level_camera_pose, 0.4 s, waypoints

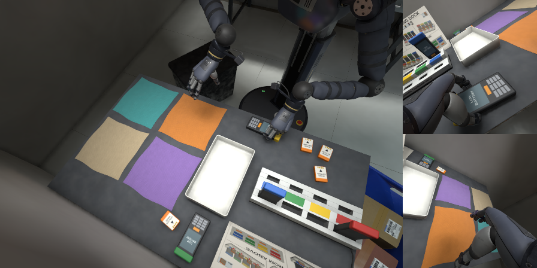R -22 691 584, 0 100 0, -82 0 -58, 96, tips 15 -12 123, 21 106 124, 4 106 125, -13 107 122, -28 104 102. L 258 869 485, -15 98 9, 51 0 86, 62, tips 15 -8 125, 23 -86 125, 6 -86 125, -10 -41 58, -22 -41 52. Base. Camera 891, -5 88 48, 100 6 0
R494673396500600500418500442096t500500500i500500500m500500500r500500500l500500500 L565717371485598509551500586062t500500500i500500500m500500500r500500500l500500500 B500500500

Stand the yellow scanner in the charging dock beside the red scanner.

L565701371490599507555500583048t501476497i500513499m500512498r500499499l500499499
